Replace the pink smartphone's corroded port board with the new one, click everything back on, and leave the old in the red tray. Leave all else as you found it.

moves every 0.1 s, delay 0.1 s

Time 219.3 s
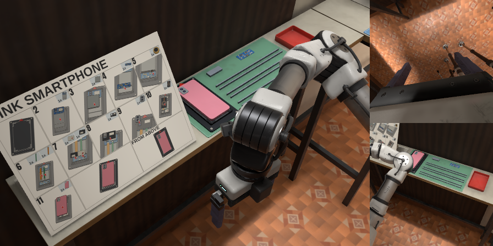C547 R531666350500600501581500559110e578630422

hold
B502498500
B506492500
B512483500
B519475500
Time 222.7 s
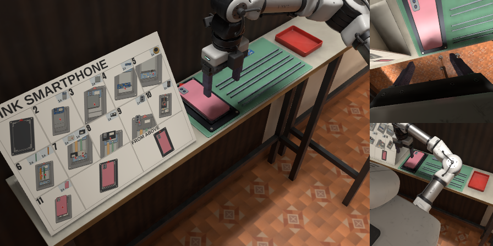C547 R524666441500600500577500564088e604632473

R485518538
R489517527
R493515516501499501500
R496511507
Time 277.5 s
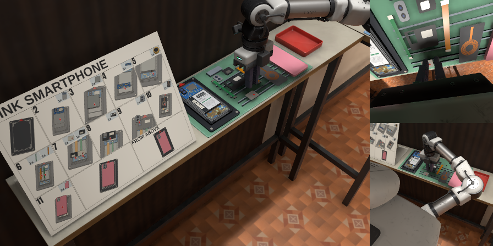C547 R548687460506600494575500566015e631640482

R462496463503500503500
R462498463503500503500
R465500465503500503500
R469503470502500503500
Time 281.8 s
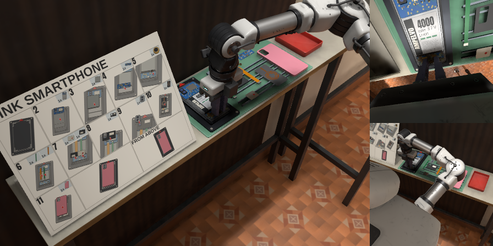C547 R526691439500600500575500566015e607638476

R500502500
R500501500500500500485
hold
hold
hold
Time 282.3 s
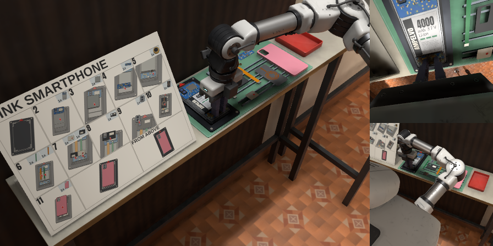C547 R526691439500600500575500566014e607638476

hold
hold
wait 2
R500497501
R501494501
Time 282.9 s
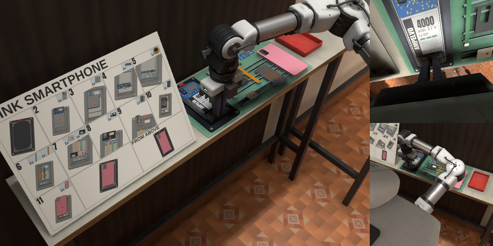C547 R526691439500600500575500566008e607638476

R505492506
R511493513
R523493527
R496502496
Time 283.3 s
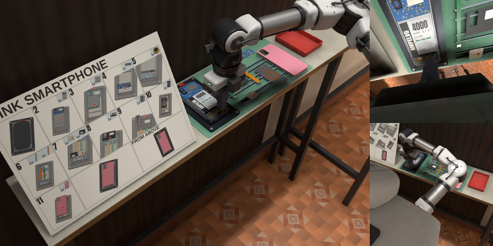C547 R531688445500600500575500566000e614637478

hold
R487504484
hold
hold
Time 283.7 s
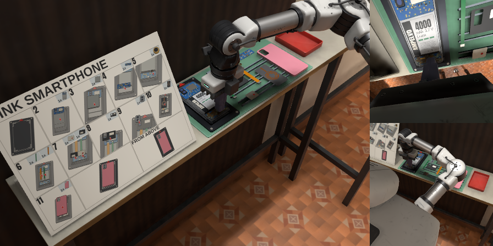C547 R527689441500600500575500566000e609637476

R499500498500500500515
R498500497
R498499496
R498499496
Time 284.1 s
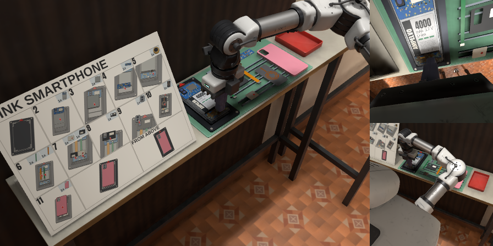C547 R527689440500600500575500566000e609637476

R498500496
hold
R499503499
R500505500
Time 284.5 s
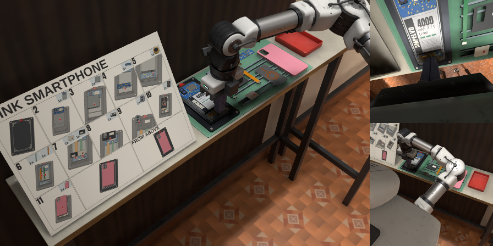C547 R526689439500600500575500566015e608637476

R500506500
R500504500
R500503500
hold
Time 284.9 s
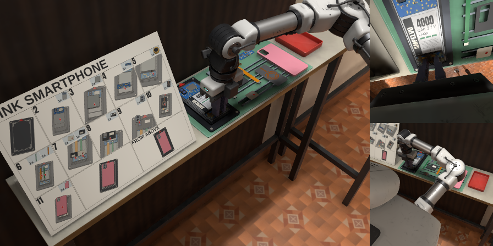C547 R526691439500600500575500566015e607638476

R500501500
R500500500500500500485
hold
hold
hold
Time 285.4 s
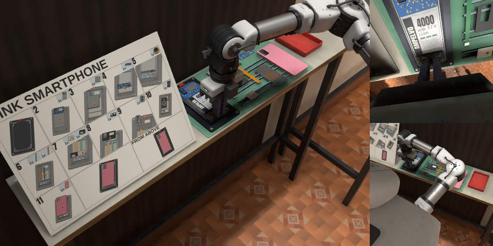C547 R526691439500600500575500566008e607638476

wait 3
R500499500
R500497500
R500496500
R500496500
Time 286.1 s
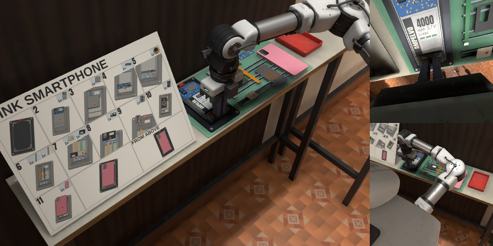C547 R526690439500600500575500566008e608637476

R500495500
R500494500
R501493500
R505494505
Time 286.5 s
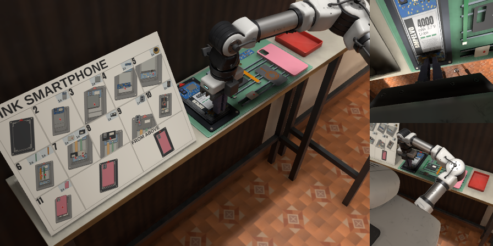C547 R526688439500600500575500566008e608636476

R511495513
R523496527
R533496539
R538496545
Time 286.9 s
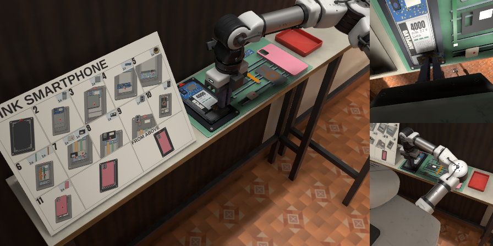C547 R533686446500600500575500566008e619636479

R539496545
R539496544
R539497545
R539498545
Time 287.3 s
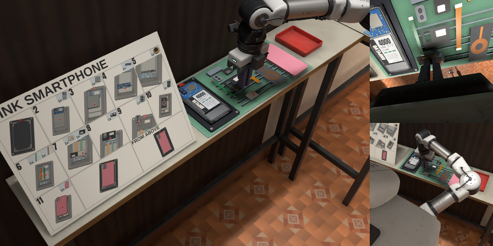C547 R549685465500600500575500566008e638638482

R538498545
R538499545
R539499545
R539500545
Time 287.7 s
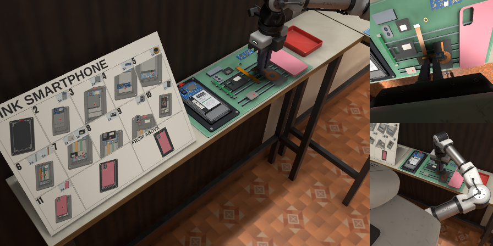C547 R565684483500600500575500566008e655641482

R538500545
R538501545
R538501544
R539502544
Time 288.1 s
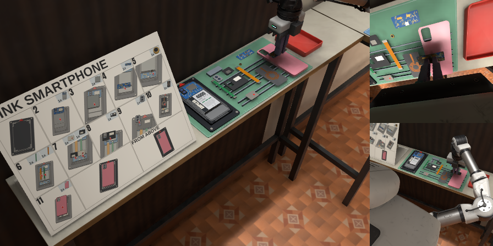C547 R581684502500600500575500566008e667644480

R539502544
R536503541
R531503536
R522503526
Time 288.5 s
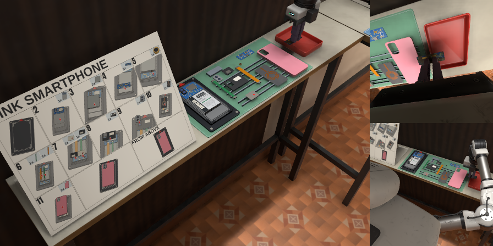C547 R596685519500600499575501566008e673646478

R513503516
R506505508
R502506503
hold
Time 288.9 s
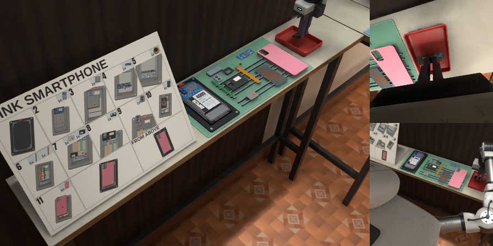C547 R601686525500600500575500566008e674646477

hold
hold
R500505499
R500511499
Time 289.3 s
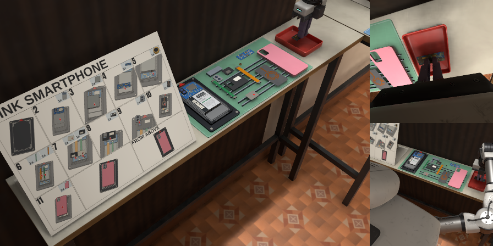C547 R601688525500600500575500566008e674647477

R500514500
R500513500
R500510500
R500507500
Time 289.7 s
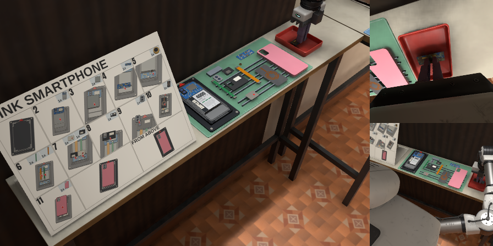C547 R601693525500600500575500566008e675650477

R500504500
R500503500500500500515
R500501500500500500507
hold
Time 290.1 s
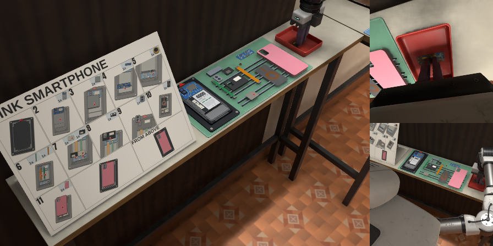C547 R601694525500600500575500566008e675650478

hold
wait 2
R500495500
R500489500
R500485500
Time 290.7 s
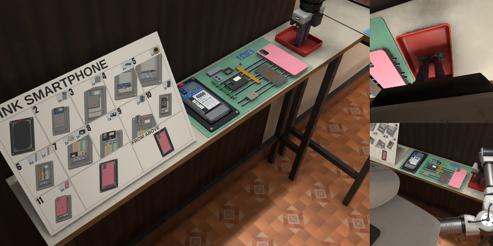C547 R601693525500600500575500566015e675649477

R498484499500500500504
R493487498
R484491495
R469494489
